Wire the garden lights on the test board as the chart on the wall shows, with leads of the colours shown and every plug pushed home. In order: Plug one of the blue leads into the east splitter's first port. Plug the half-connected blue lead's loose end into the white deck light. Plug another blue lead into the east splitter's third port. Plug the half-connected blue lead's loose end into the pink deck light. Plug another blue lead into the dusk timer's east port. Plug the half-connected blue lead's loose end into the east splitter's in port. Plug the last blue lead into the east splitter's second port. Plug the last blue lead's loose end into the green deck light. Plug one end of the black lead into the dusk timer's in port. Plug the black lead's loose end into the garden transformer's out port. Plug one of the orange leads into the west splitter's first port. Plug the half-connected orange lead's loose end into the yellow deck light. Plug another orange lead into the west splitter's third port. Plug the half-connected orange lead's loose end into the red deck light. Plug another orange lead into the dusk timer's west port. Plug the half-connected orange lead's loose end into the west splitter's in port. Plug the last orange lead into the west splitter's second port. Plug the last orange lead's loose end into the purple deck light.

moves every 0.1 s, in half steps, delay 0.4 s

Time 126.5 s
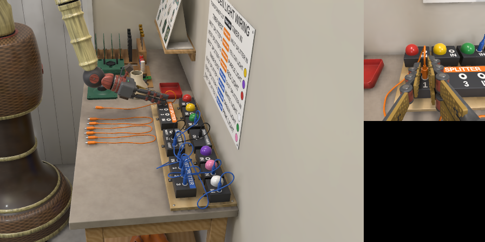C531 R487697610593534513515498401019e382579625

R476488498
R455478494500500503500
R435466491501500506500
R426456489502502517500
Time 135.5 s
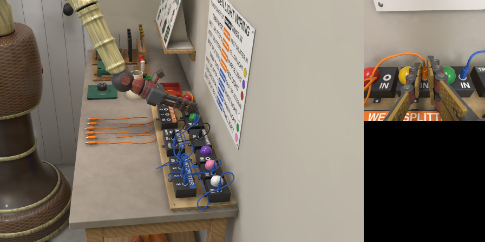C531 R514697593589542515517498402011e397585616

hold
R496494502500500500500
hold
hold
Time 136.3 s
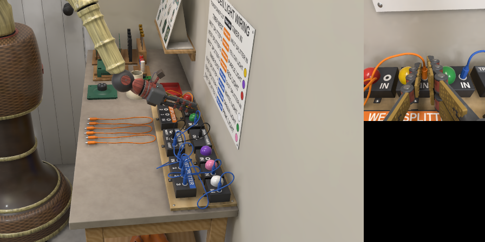C531 R514697593589542516518499402011e396584616

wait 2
R499496502
R499496502
R487494500
R471488497497502500500
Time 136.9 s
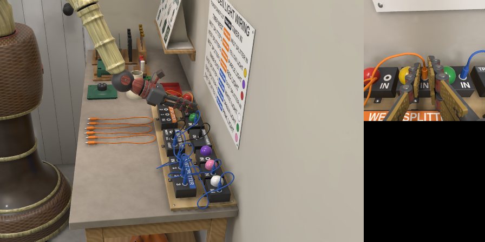C531 R514696593589542516518499402019e396584616

R448472494499502502500
R431456490501500506500
R423438486503500515500
R425422487506500528500
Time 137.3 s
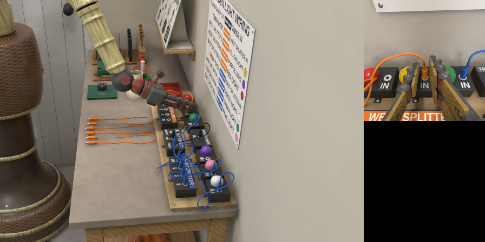C531 R513696593589542515518499402019e395582616

R418420487507498542500
R401436486508496550500
R381462485508496553500
R366484483508496556500
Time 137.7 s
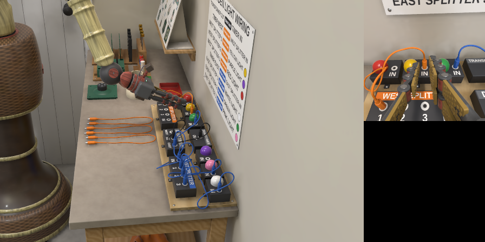C531 R500688591586548515516501401019e387565615

R361504484506494556500
R359520485501492558500
R362536488496492556500
R367548489490494556500
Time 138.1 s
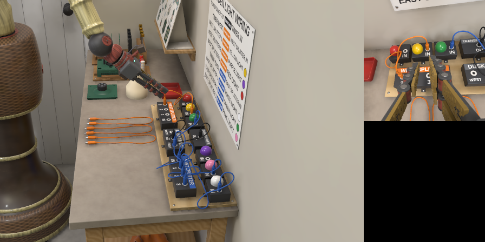C531 R479677588566572519516511402019e377545616

R377560492482494553500
R393566495475496549500
R413564496473498540500
R432554498473498532500
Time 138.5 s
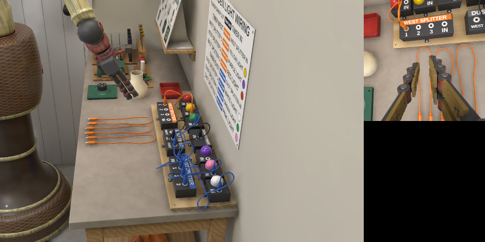C531 R452682586535591522515517403019e374540615

R450538498480498525500
R467524499486500517500
R483512499
R492504501
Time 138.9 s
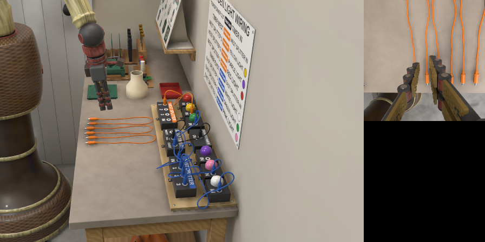C531 R432695585505600508513507401019e378542618

hold
hold
R496510502499500502500
R496526502
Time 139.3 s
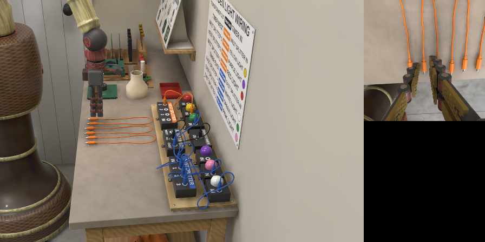C531 R426700584496600500513501401019e380544619

R495540503
R497540503
R496534502
R496524502
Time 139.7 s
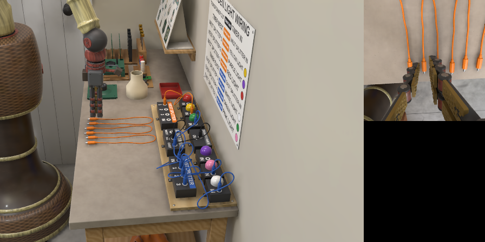C531 R426702584495600499513500401019e381546618

R497510500
hold
R499498502
hold
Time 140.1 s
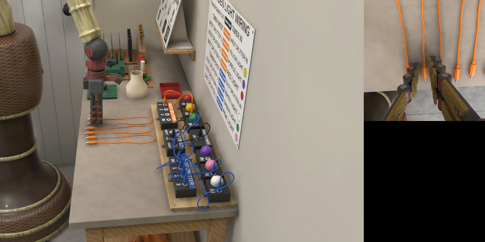C531 R426710585494600500513500401019e384551616

hold
R499498502499498502488
hold
R499498502500500500500
hold
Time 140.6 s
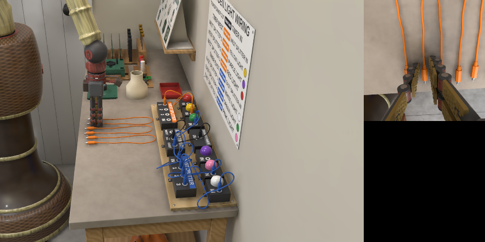C531 R426711585495600499513500401019e384552616

hold
R496498502
hold
hold
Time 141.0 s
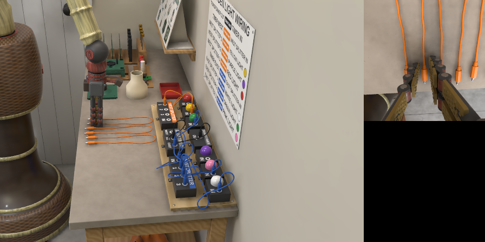C531 R426711585494600499513499401017e384552616

hold
R497498500500500500504
R499492502501500498500
R502480501504500495500
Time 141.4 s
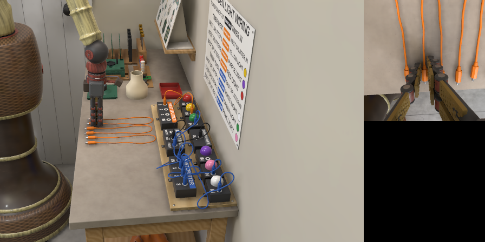C531 R426711585494600499513500401011e384552616

R506460499506500489500
R510438500513500485500
R526424500520500475500
R546422501527502468500
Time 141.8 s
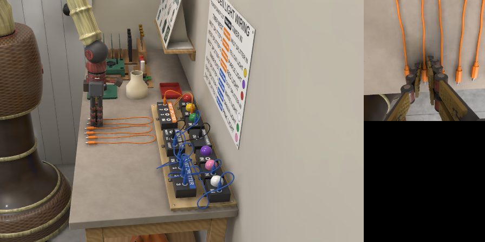C531 R426711585495600500513500401011e384551616

R568426502526504459500
R586432503522506454500
R594442505518506450500
R600450507512506448500
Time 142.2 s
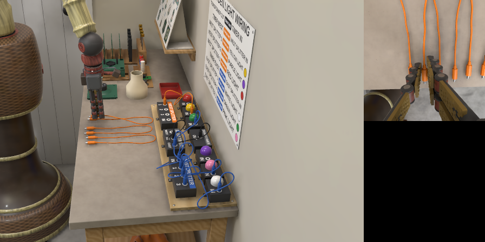C531 R430699585508599509514508401011e376543615

R600462507506508445500
R599474509499508445500
R598486510494506444500
R596494512492506444500e532562495
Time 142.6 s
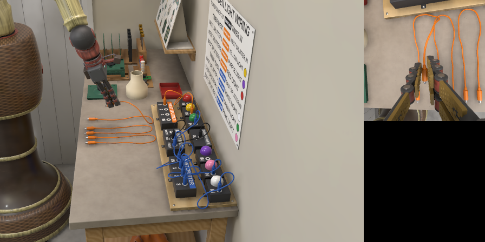C531 R447687585537590521514517403011e372541613

R596502512492504444500e542572490
R592506511492504447500
R582516510492502452500
R566526511496502461500
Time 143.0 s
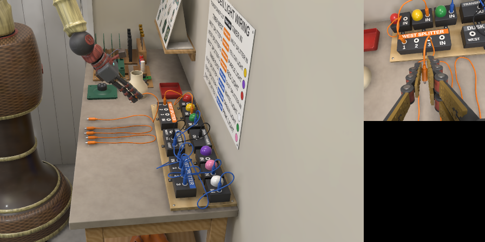C531 R468683587568571519516511402011e375549613

R549530509499502470500
R531524507501502480500
R513514506502500488500
R503504505
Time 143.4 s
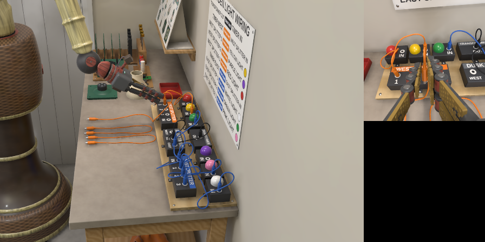C531 R486686589588546515516501401011e384565611

hold
hold
hold
R499502494
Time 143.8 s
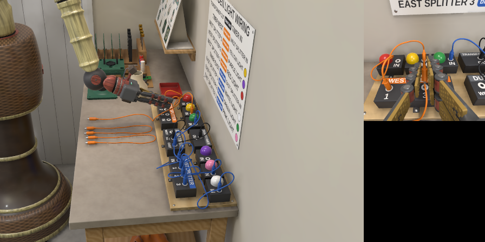C531 R492691590593535514516499401011e387574610

R502506488498500499500
R500512490
R498514499
R494508511
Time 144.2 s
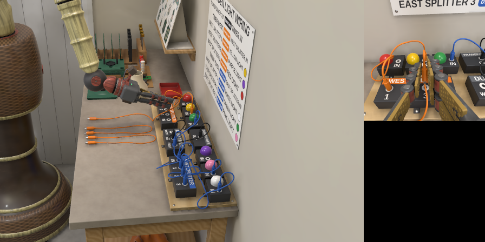C531 R492691590593535514516499401011e387575610

R492500519
R491496524
R492494522
R493496515
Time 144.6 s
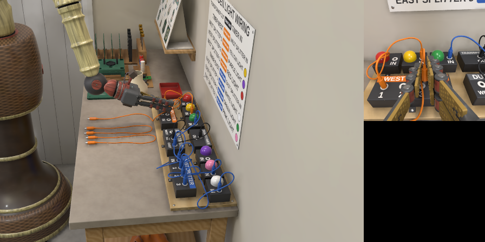C531 R493694589593534514516499401011e388578609

hold
R499496492
R503496484
R504496485
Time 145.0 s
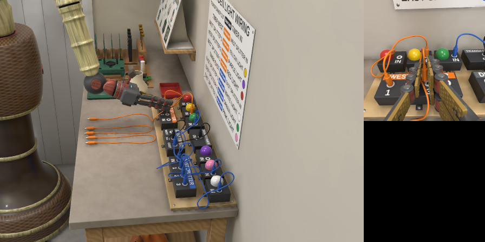C531 R491694593593534514515499401011e388576611

R505498494
R501502498
R496508502499500502500
R489508504
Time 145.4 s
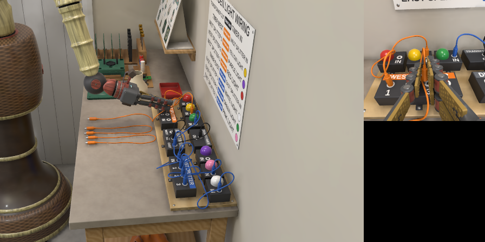C531 R492694591593535514516499401011e388577610

R483506502
R480506502
R479510501
R482516503501500506500
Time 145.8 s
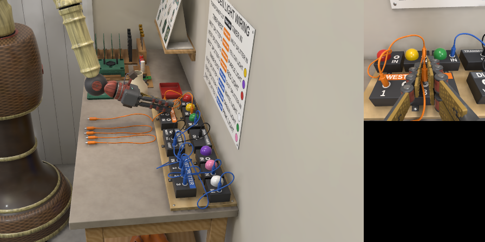C531 R493695590593535514516498401011e388578610

R483522504
R486524507501500508500
R486526507
hold
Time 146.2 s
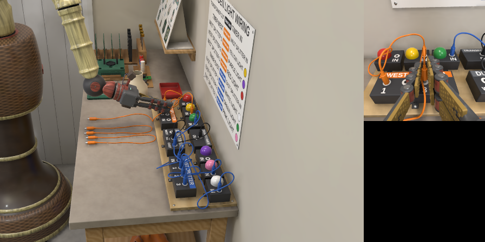C531 R491695590593534514516498401011e387579609

hold
R488518505
R488516505
R492510504500500503500
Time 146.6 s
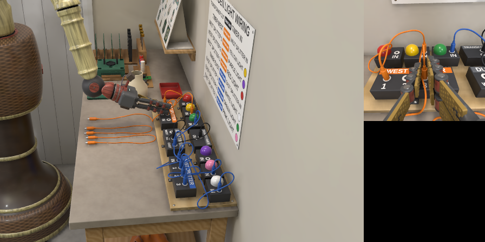C531 R490697590593535514516498401011e388579609

R496502502502500501500
R497500503
hold
hold
R496496502
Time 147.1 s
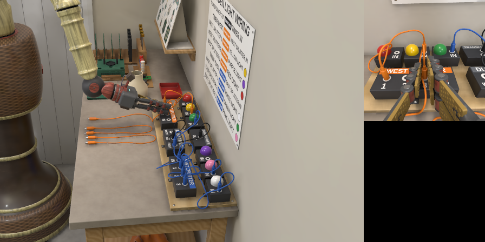C531 R490697590593535514516498401011e387579609

hold
hold
hold
R496496502500500500510
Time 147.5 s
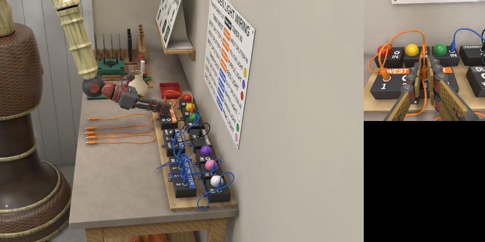C531 R490697590593535514516498401011e387579609

R496496502500500500508
hold
hold
R499494502
hold
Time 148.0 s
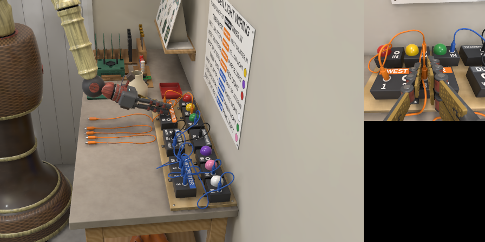C531 R490697590593535514516498401011e387579609

R493494499
R478492498
R460484495
R440470492501500506500
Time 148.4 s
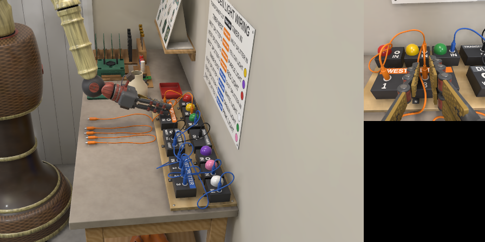C531 R490697590592535514516499401019e387579609

R425458490501500514500
R425444490503502528500
R425444493504500542500
R424448497507500552500
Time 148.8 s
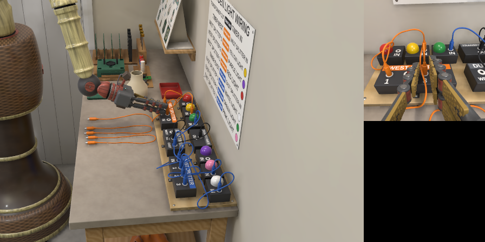C531 R483695589592537514515499401019e384574608

R416464501508498556500
R410480506508498556500
R408496508508496556500
R409510510506496556500
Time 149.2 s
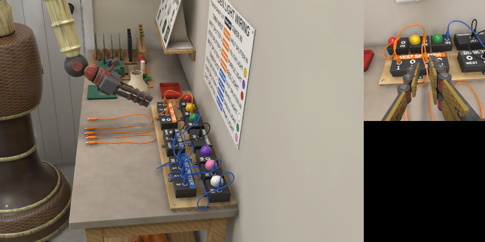C531 R468685588580558515514506401019e374552611

R411520510500496557500
R412530513496494556500
R417538512488494555500
R425546513482496553500
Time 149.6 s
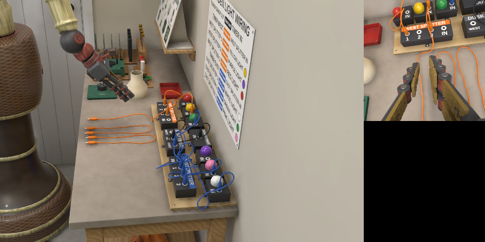C531 R450683589553582520511516402019e369539614

R437548513476498548500
R449544512475500539500
R462534508477500531500
R472524506484500523500
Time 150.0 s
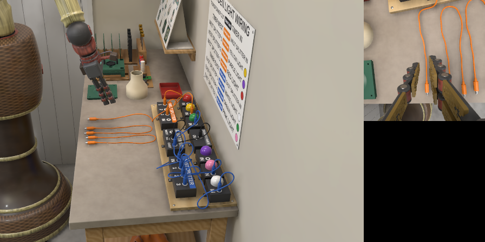C531 R434691591520597516509514401019e373537618

R485514503490500512500
R492504501495500506500
R496498502
hold
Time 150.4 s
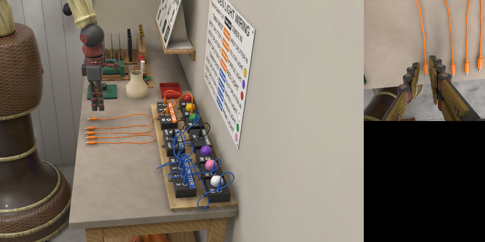C531 R425699593497600502507502400019e380541622

hold
R499512502
R497526500498498499500
R497540500
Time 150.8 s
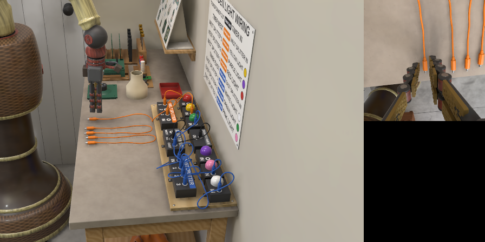C531 R425700593494600500507500400019e381542623

R498540499498498499500
R497536500
R497526500
R499512502
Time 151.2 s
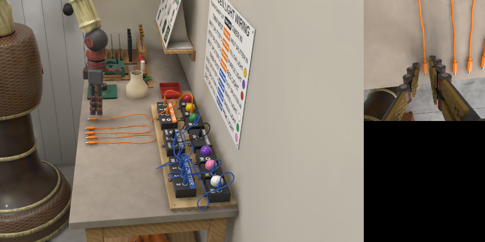C531 R425705593495600500508500400019e383545622

hold
hold
hold
R496500502500500500488
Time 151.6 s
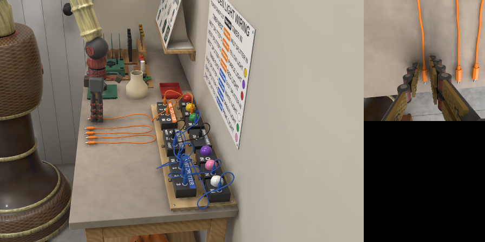C531 R425711593495600499508500400019e385549620

hold
hold
hold
hold
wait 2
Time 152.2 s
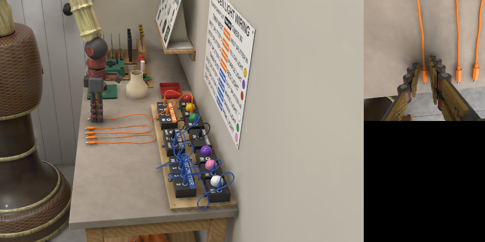C531 R425711593495600499508499400018e385549620

hold
R497492503503498500504
R500478503504498495500
R509454502508498491500
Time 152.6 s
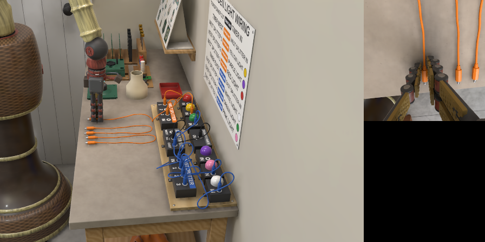C531 R425711593495600499508499400011e385549620

R516430503511500486500
R536414506517498480500
R560408513523498472500
R587408517525498466500
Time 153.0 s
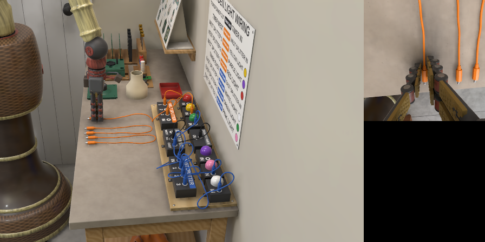C531 R425709593497600500509501400011e383546620

R604412521525500461500
R616422523519502458500
R622432525513502456500
R628444530507502454500
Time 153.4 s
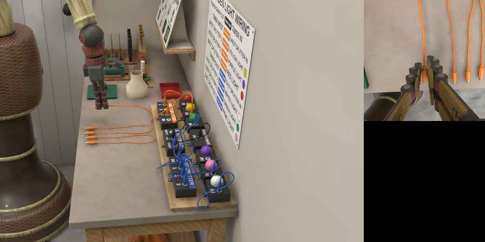C531 R434693595512599512511511401011e376538621

R631456533504502451500
R631468535501502452500
R633476534498500449500
R633484534495500449500e550556512
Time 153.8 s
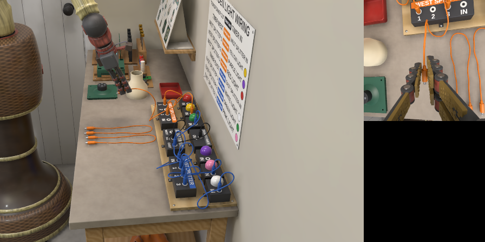C531 R458679599538590522514518403011e376537623

R628490533494500451500e555566509
R612504530494500454500
R589528527496500461500
R566548521497500466500
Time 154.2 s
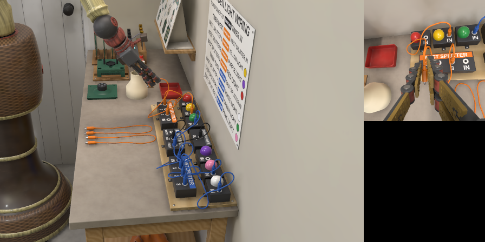C531 R485674606564573522519513403011e383544626

R549564517499498473500
R534562512499498479500
R522546508500500484500
R511524506
